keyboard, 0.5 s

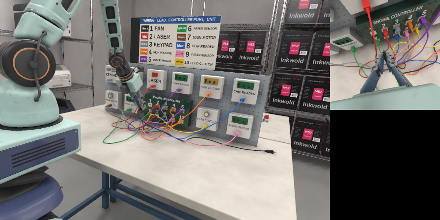R -101 239 1006, 31 79 52, 86 -1 -51, 11. Base. Camera 369, 2 24 97, 100 -7 0

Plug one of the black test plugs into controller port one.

> a2 f3 w60 i5 q1 l3 x11
